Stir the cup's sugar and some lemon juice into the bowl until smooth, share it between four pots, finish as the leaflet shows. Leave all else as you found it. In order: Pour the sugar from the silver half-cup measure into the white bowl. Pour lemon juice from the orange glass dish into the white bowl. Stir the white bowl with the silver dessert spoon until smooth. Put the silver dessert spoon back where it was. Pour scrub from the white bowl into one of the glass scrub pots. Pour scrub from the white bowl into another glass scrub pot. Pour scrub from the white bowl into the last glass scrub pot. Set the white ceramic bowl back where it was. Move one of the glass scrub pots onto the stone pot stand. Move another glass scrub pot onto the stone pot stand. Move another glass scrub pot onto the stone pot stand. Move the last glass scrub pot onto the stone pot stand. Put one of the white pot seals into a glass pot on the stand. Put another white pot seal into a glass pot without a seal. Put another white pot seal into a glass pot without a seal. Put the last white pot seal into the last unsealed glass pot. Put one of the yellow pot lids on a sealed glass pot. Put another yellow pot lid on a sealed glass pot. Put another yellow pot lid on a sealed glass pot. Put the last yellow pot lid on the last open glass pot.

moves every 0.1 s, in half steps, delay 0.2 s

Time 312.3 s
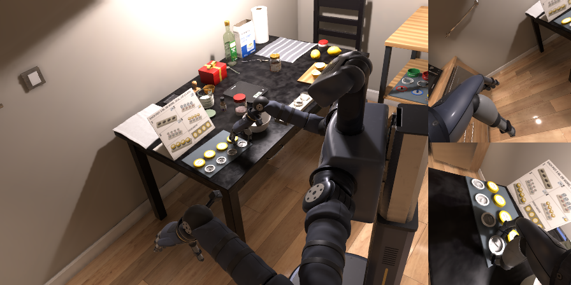C539 R496780590500600501400500500044t515518625i524576626m506576626r490540565l479539558e591755567 L453716399500600500586500449096t515512623i521394624m504394625r487393622l472396602e527683329

R541428539500510500500
R552428548500512500500i500498500
R557436553498514501500
R565458559498514499500e537482513
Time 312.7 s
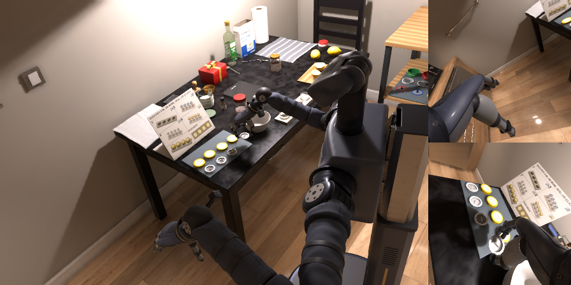C539 R503766596500600501400500505043t515518625i524576626m506576626r490540564l479539558e595749573 L452716399500600500586500449096t515512623i521394624m504394625r487393622l472396602e527683329

R572478568499516498500i500499500
R575492571500518500500
R577498571500518500500
R577500571502518499500
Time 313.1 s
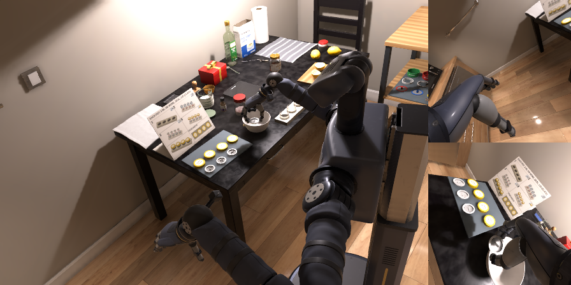C539 R515759607500600500401500515043t515518625i524576626m506576626r490540564l479539558e602747575 L452716399500600500586500449096t515512623i521394624m504394625r487393622l472396602e527683329

R574500569501516498500
R574502569499516498500
R577504571500518500500
R577508571502518499500
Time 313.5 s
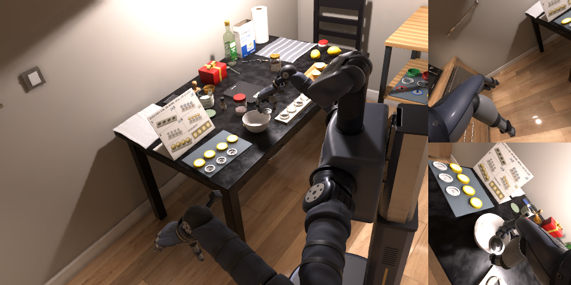C539 R532758623500600500404500528043t515518625i524576626m506576626r490540564l479539558e611745574 L453716399500600500586500449096t515512623i521394624m504394625r487393622l472396602e527683329

R576508569501518498500
R574508569499518498500
R574510569500516500500
R574510569502516499500
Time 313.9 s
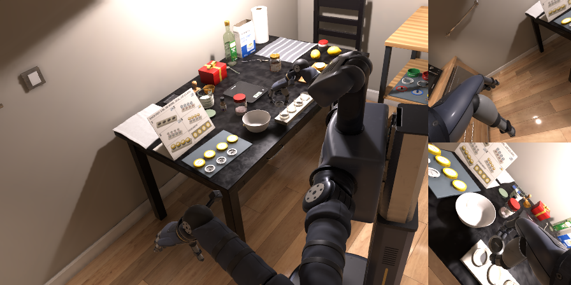C539 R549760638500600500409500541043t515518625i524576626m506576626r490540564l479539558e616743574 L453716399500600500586500449096t515512623i521394624m504394625r487393622l472396602e527683329

R574510569502518499500
R575510571502518499500
R577510571501518498500
R574510569501518498500
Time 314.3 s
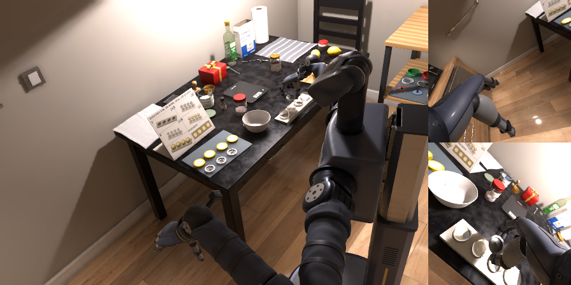C539 R565762653500600500415500552043t515518625i524576626m506576626r490540564l479539558e618740575 L453716399500600500586500449096t515512623i521394624m504394625r487393622l472396602e527683329

R569512565502516499500
R547518544500510500500
R522522519
R505516505501502498500
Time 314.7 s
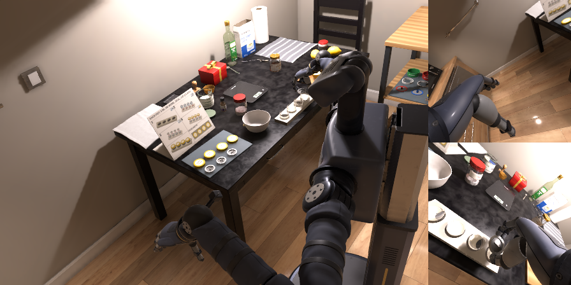C539 R581764668500600500422500563043t515518625i524576626m506576626r490540564l479539558e618733580 L453716399500600500586500449096t515512623i521394624m504394625r487393622l472396602e527683329

hold
hold
hold
R499506502497500497500
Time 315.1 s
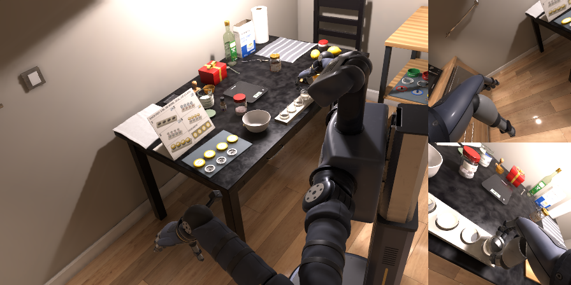C539 R584768670501600500424500564043t515518625i524576626m506576626r490540564l479539558e618732581 L452716399500600500586500449096t515512623i521394624m504394625r487393622l472396602e527683329

R499512502494500491500
R499510502491500490500
R499506502494500491500
R498504501497500495500
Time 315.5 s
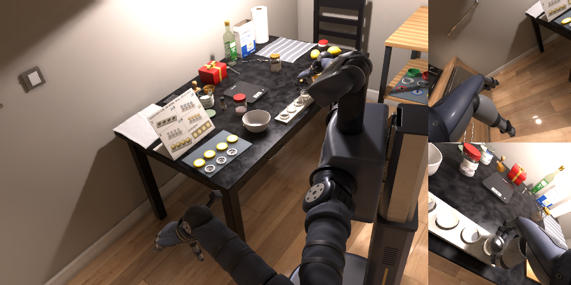C539 R584769670504600498424504564043t515518625i524576626m506576626r490540564l479539558e617731582 L453716399500600500586500449096t515512623i521394624m504394625r487393622l472396602e527683329

hold
R499500502
R497500503502500501500
R498502501506500507500
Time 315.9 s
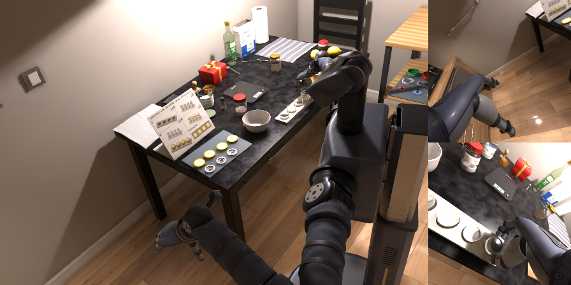C539 R584770671508600494424510564043t515518625i524576626m506576626r490540564l479539558e615728583 L453716399500600500586500449096t515512623i521394624m504394625r487393622l472396602e527683329

R501506498507500511500t501502500
R503506497506500509500
R503506497506500507500
R502504499
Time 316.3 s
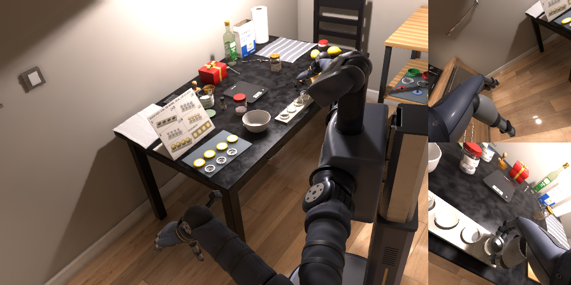C539 R583771671504600498424504564043t515518625i524576626m506576626r490540564l479539558e616731582 L453716399500600500586500449096t515512623i521394624m504394625r487393622l472396602e527683329

hold
hold
hold
Rt500501500
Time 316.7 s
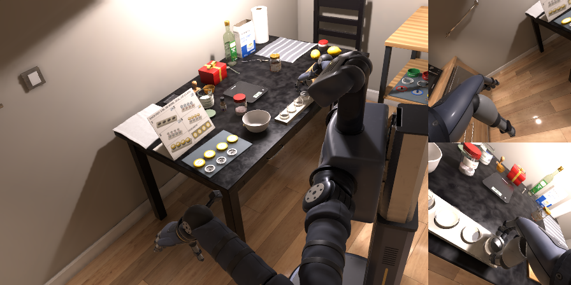C539 R584771671500600500424500564043t516518625i524576626m506576626r490540564l479539558e617733580 L453716399500600500586500449096t515512623i521394624m504394625r487393622l472396602e527683329

Rt500499500i500501500m500501500
Rt500498500i500503500m500503500
Rt500496500i500504500m500504500
Rt500495500i500505500m500505500
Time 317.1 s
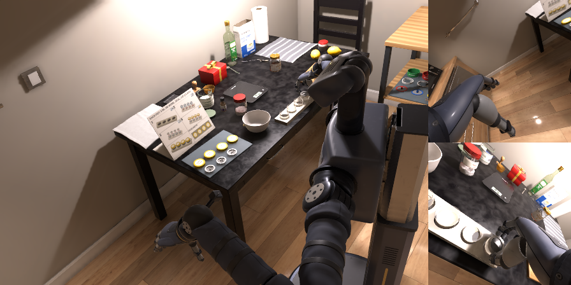C539 R584771671501600500424500564044t516518625i524576626m506576626r490540564l479539558e617733580 L453716399500600500586500449096t515512623i521394624m504394625r487393622l472396602e527683329

Rt500494500i500505500m500504500r500500501l500500501
Rr500500502
Rt500498500
Rl500500501
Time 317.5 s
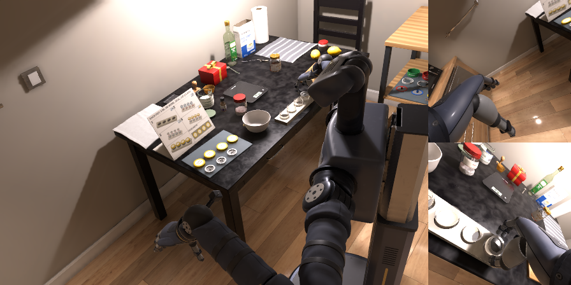C539 R584772671501600500424500564054t516513625i524581626m506582626r490540564l479539558e617733580 L453716399500600500586500449096t515512623i521394624m504394625r487393622l472396602e527683329

hold
hold
R500498500
R500488500
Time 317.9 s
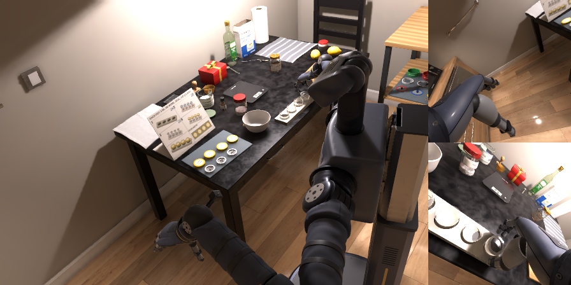C539 R584772671501600500424500564057t515511625i524583626m506583626r490540566l478539559e617733580 L453716399500600500586500449096t515512623i521394624m504394625r487393622l472396602e527683329

R500478500
R500468500
R500462500
R500466500
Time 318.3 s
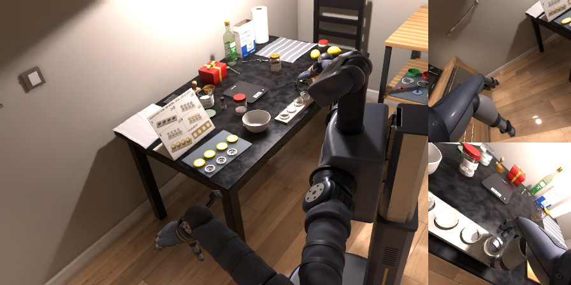C539 R584769671501600500424500564057t515511625i524583626m506583626r490540566l478539559e617732581 L453716399500600500586500449096t515512623i521394624m504394625r487393622l472396602e527683329

R500476500
R500488500
hold
hold
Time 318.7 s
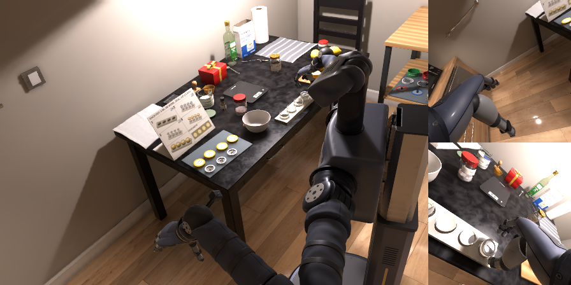C539 R584762671501600500424500564057t515511625i524583626m506583626r490540566l478539559e618730582 L453716399500600500586500449096t515512623i521394624m504394625r487393622l472396602e527683329

hold
R480498480500496500500
R458496459500492500500
R439496442500488500500
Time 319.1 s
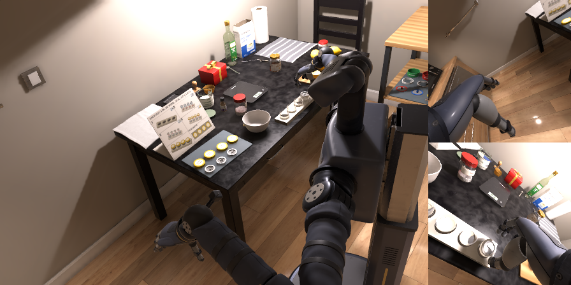C539 R584762671501600500424500564057t515511625i524583626m506583626r490540566l478539559e618730582 L453716399500600500586500449096t515512623i521394624m504394625r487393622l472396602e527683329

R426496431500484500500
R420494426499484502500
R422494425499484502500
R422494423498484501500
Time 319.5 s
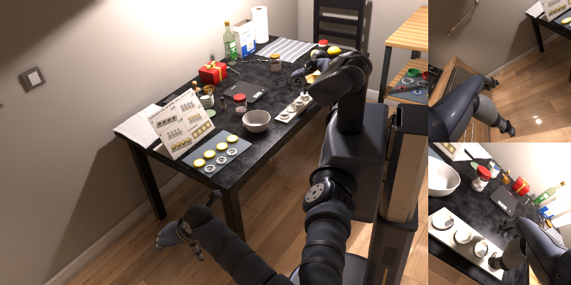C539 R571761659501600501418500558057t515511625i524583626m506583626r490540566l478539559e618737577 L453716399500600500586500449096t515512623i521394624m504394625r487393622l472396602e527683329

R420494426498484501500
R420494426498484501500
R420494426499484502500
R422494425499484502500
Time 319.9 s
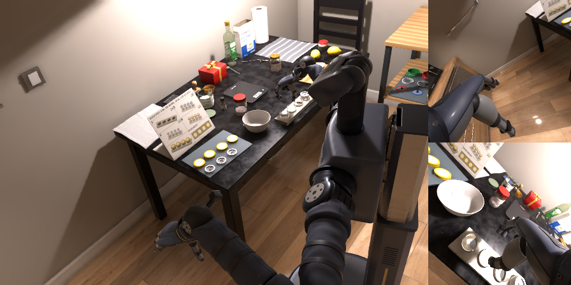C539 R554760643501600501412500548057t515511625i524583626m506583626r490540566l478539559e617743574 L453716399500600500586500449096t515512623i521394624m504394625r487393622l472396602e527683329

R422496425500484500500
R420496426500484500500
R420500426498484501500
R422504425499484502500
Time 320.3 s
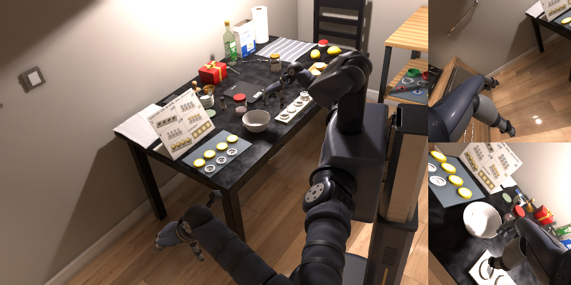C539 R537759627500600501407500537057t515511625i524583626m506583626r490540566l478539559e613745573 L453716399500600500586500449096t515512623i521394624m504394625r487393622l472396602e527683329

R422506425499484502500
R422506425498484501500
R423510427500484500500
R423516427501484502500
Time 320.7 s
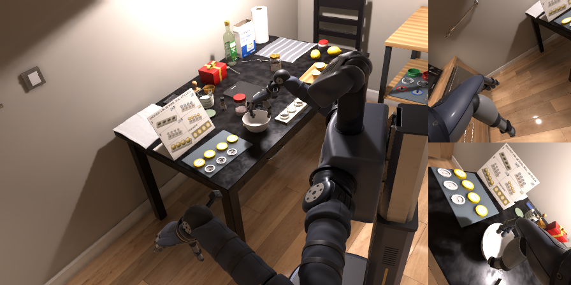C539 R519759611500600500403500525057t515511625i524583626m506583626r490540566l478539559e605747574 L453716399500600500586500449096t515512623i521394624m504394625r487393622l472396602e527683329

R423522427499484502500
R423526429499484502500
R423526429501486502500e438522477
R425526427500486500500e437520473
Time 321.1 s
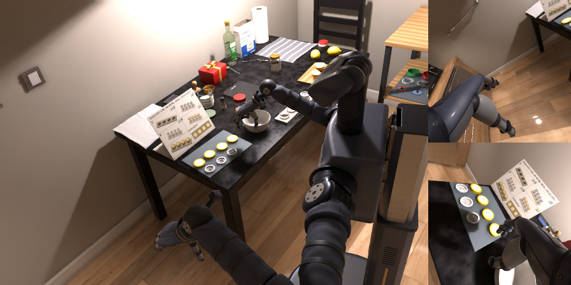C539 R502763595500600500401500513057t515511625i524583626m506583626r490540566l478539559e594749573 L453716399500600500586500449096t515512623i521394624m504394625r487393622l472396602e527683329

R430526432500486500500e441516474
R453528456501490502500
R478528481
R495516495
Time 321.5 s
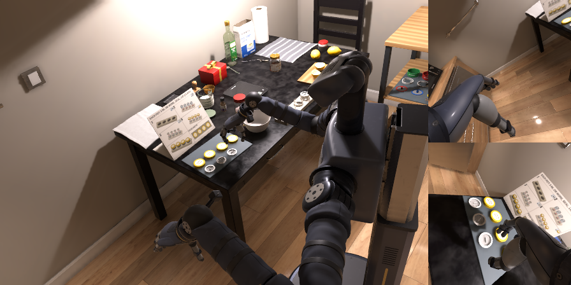C539 R486768580500600500400500502057t515511625i524583626m506583626r490540566l478539559e581753568 L452716399500600500586500449096t515512623i521394624m504394625r487393622l472396602e527683329

hold
R500500500500498500500
hold
R500500500500500500500
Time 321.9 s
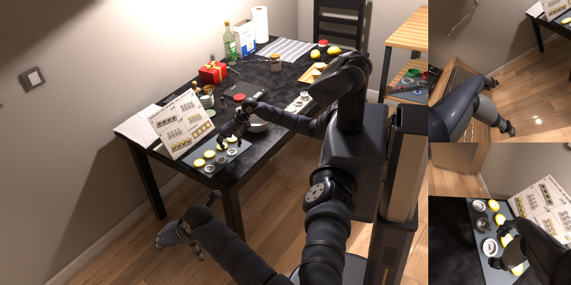C539 R483772577499600500400499501057t515511625i524583626m506583626r490540566l478539559e579754566 L453716399500600500586500449096t515512623i521394624m504394625r487393622l472396602e527683329

R502502499
R502510501
R502518501
R502526499
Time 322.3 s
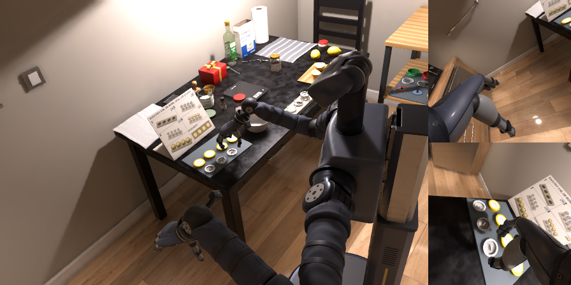C539 R483772577500600500400500500057t515511625i524583626m506583626r490540566l478539559e579754566 L453716399500600500586500449096t515512623i521394624m504394625r487393622l472396602e527683329

R502530499
R500528500
R500520500
R500510500
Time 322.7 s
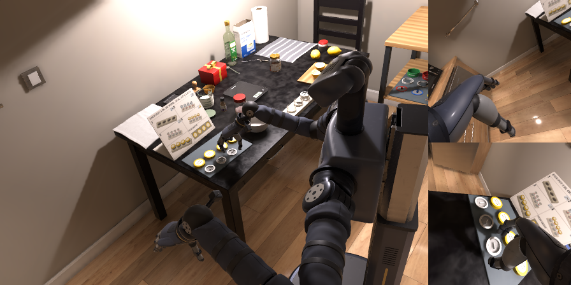C539 R483777577500600500400500500057t515511625i524583626m506583626r490540566l478539559e581756565 L452716399500600500586500449096t515512623i521394624m504394625r487393622l472396602e527683329

hold
hold
Rt500508500i500492500m500491500
Rt500511500i500488500m500488500
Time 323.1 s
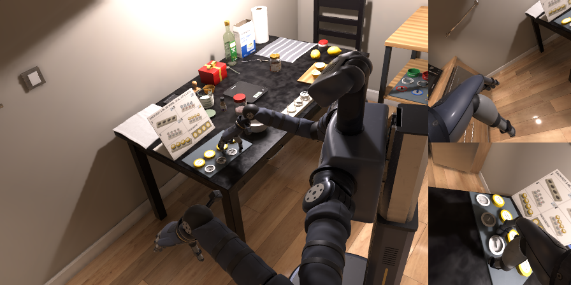C539 R483780577500600500400500500057t515511625i524583626m506583626r490540566l478539559e581756564 L453716399500600500586500449096t515512623i521394624m504394625r487393622l472396602e527683329

Ri500488500m500488500
Rt500509500m500494500
Rt500501499i499499499m500499499
Ri499499499r500500499l501500499
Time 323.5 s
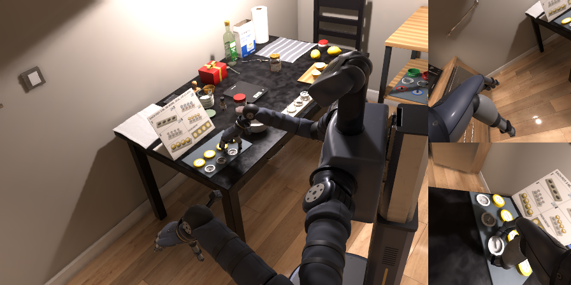C539 R484780577500600500400500500042t515516625i524573626m506573626r490540566l478539559e581756564 L453716399500600500586500449096t515512623i521394624m504394625r487393622l472396602e527683329

hold
hold
hold
hold
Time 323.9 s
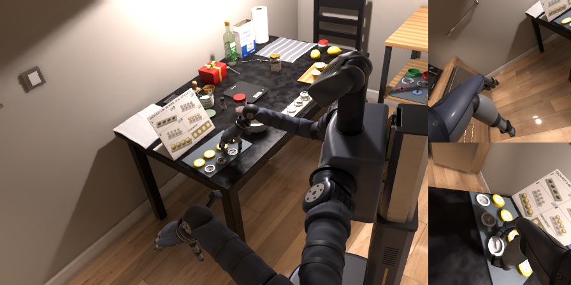C539 R483780577500600500400500500043t515515624i524573625m506573625r490540565l479539559e581756564 L453716399500600500586500449096t515512623i521394624m504394625r487393622l472396602e527683329

R502490501
R505470505498502501500
R522454521498504501500
R549448545500508500500
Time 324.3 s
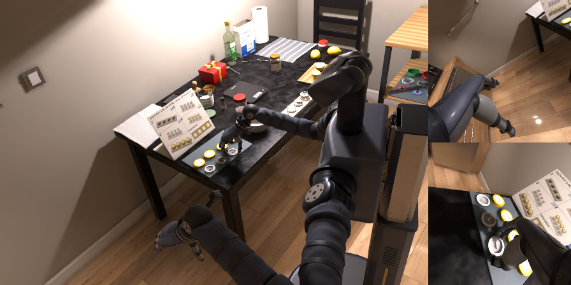C539 R484780577500600500400500500043t515515624i524573625m506573625r490540565l479539559e581756564 L452716399500600500586500449096t515512623i521394624m504394625r487393622l472396602e527683329

R568450563500512500500
R576454569500512500500
R577458571499512498500
R576458569499514498500e550478518
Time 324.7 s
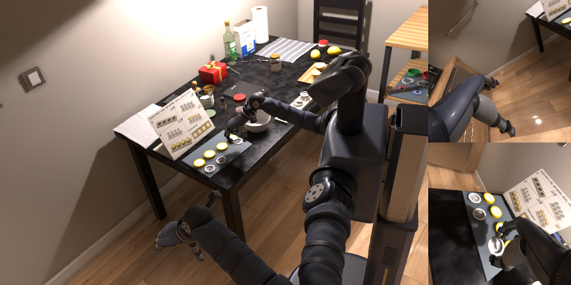C539 R493769585499600500400499506043t515515624i524573625m506573625r490540565l479539559e588752570 L452716399500600500586500449096t515512623i521394624m504394625r487393622l472396602e527683329

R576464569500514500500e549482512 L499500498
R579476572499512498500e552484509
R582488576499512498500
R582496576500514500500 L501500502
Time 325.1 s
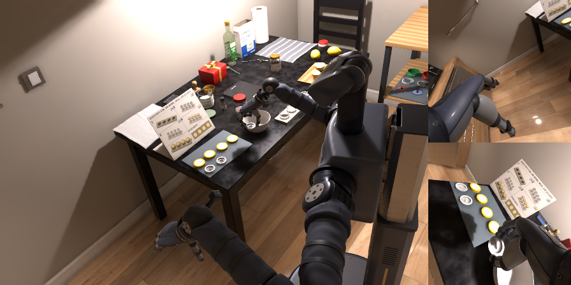C539 R510760600499600500401499516043t515515624i524573625m506573625r490540565l479539559e600748574 L452716399500600500586500448096t515512623i521394624m504394625r487393622l472396602e527683329

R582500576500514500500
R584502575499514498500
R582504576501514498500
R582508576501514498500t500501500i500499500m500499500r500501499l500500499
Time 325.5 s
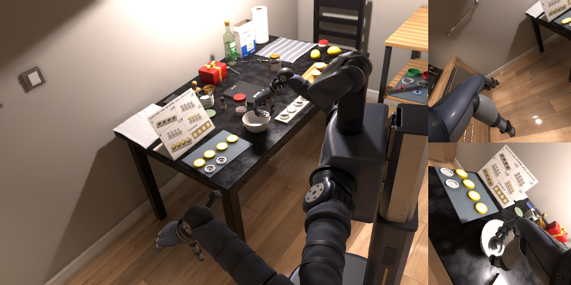C539 R528759617499600499403499526043t515516624i524573625m506573625r490540565l479539559e611745574 L453716399500600500586500449096t515512623i521394624m504394625r487393622l472396602e527683329

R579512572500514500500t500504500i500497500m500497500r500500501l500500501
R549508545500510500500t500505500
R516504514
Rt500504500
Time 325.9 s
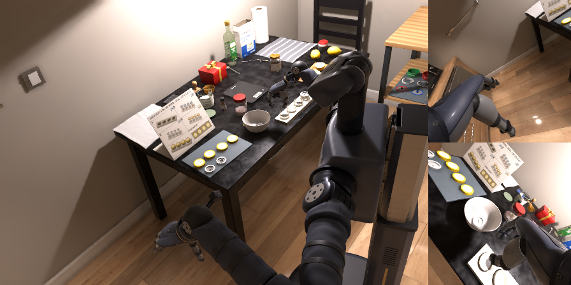C539 R546760633499600499407499536039t515518624i524571625m506571625r490540565l479539558e617744573 L453716399500600500586500449096t515512623i521394624m504394625r487393622l472396602e527683329

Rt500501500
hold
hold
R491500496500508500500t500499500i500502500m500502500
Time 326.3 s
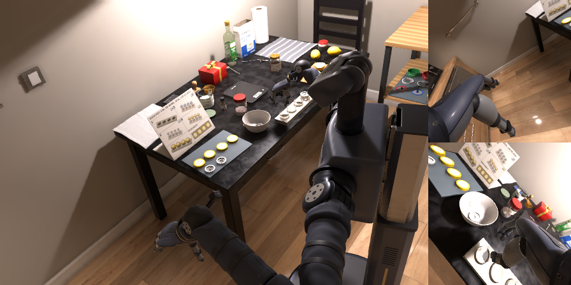C539 R548761635499600499407500537032t516523624i523569625m506569625r490540566l479539559e618743573 L452716399500600500586500449096t515512623i521394624m504394625r487393622l472396602e527683329

R479500491500520500500t499495500i500507500m500507500
R467500484500532500500t500491500i500511500m500511500
R458500480500542500500t500491500i500510500m500510500
R451498480500548500500
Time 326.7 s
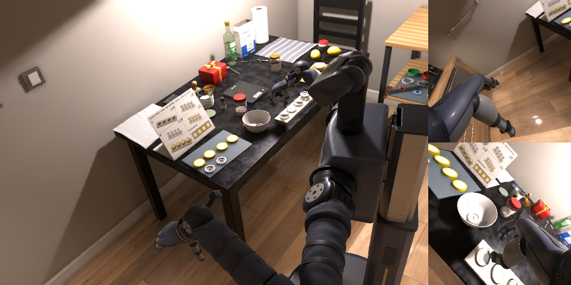C539 R546761634500600499410500544036t515521624i524572625m506572625r490540566l479539559e617744572 L453716399500600500586500449096t515512623i521394624m504394625r487393622l472396602e527683329

R451498478500548500500
R451500478500548500500
R451502480500548500500
R451500480500548500500
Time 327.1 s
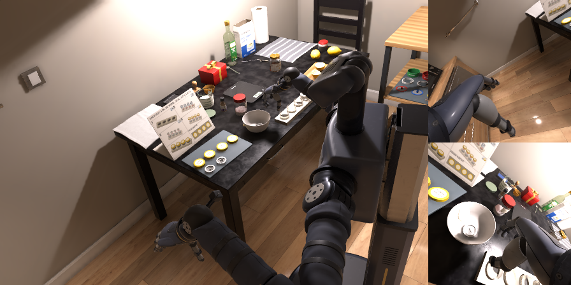C539 R535761629500600499433500574054t515512624i524581625m506581625r490540566l479539559e610748572 L453716399500600500586500449096t515512623i521394624m504394625r487393622l472396602e527683329

R451500478500548500500
R451504480500546500500
R453512479500544500500
R467526484500532500500
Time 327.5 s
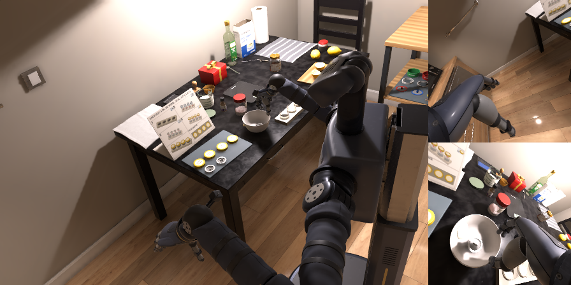C539 R524761625500600500464500593054t515512624i524581625m506582625r490540566l479539559e596750572 L453716399500600500586500449096t515512623i521394624m504394625r487393622l472396602e527683329

R485544491499516498500
R498546499
R500536500500500500500
R500520500
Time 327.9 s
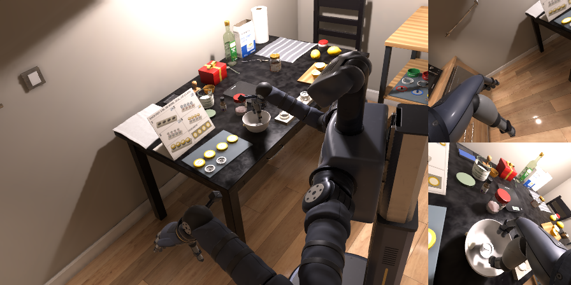C539 R518767622500600500483500598054t515512624i524581625m506582625r490540566l479539559e590753570 L452716399500600500586500449096t515512623i521394624m504394625r487393622l472396602e527683329

R500508500
hold
hold
R501506502
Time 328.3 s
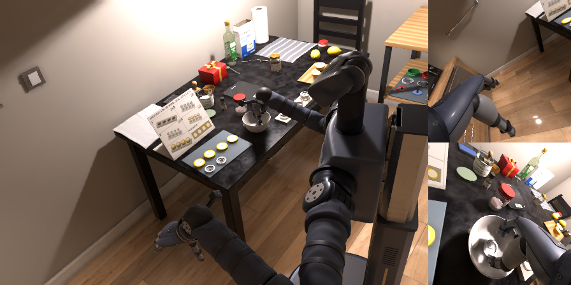C539 R518772622500600500483500598054t515512624i524581625m506582625r490540566l479539559e591754568 L452716399500600500586500449096t515512623i521394624m504394625r487393622l472396602e527683329

R501512502
R500520500
R500524500
R500526500
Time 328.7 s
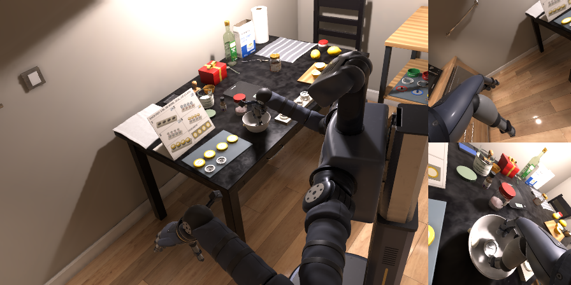C539 R518773622500600500483500598054t515512624i524581625m506582625r490540566l479539559e591755567 L453716399500600500586500449096t515512623i521394624m504394625r487393622l472396602e527683329

R498526501501500502500
R500522500
R500514500
hold
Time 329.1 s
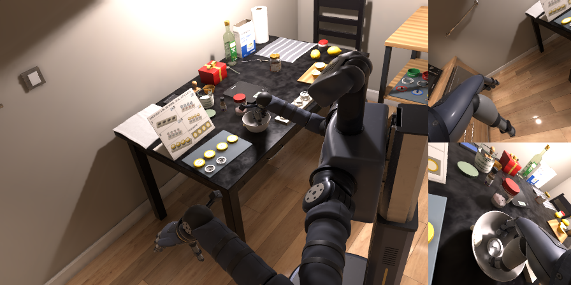C539 R518779622500600500483500598054t515512624i524581625m506582625r490540566l479539559e592756566 L453716399500600500586500449096t515512623i521394624m504394625r487393622l472396602e527683329

R500506500
hold
hold
Rt500504500i500496500m500496500
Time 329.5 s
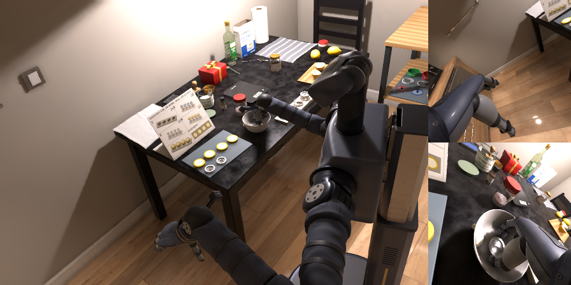C539 R518780622499600500483500598052t515514624i524581625m506581625r490540566l479539559e592757565 L453716399500600500586500449096t515512623i521394624m504394625r487393622l472396602e527683329

Rt500510500i500488500m500489500
Rt500502500i500499500m500499500
Rt500501500i500501500m500501500r500500499l500500499
hold
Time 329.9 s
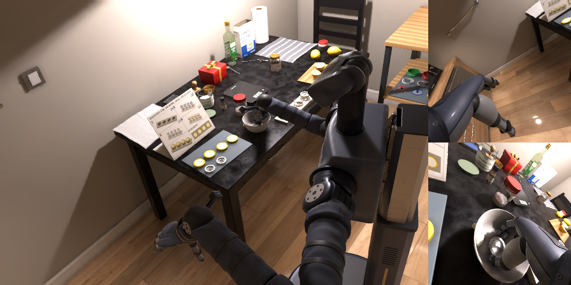C539 R518781622500600500483500598045t515517624i524577625m506577625r490540566l479539559e592757565 L453716399500600500586500449096t515512623i521394624m504394625r487393622l472396602e527683329

Rt500502500i500499500m500499500r500500498
R501496502l500500499
R500484500
R500468500
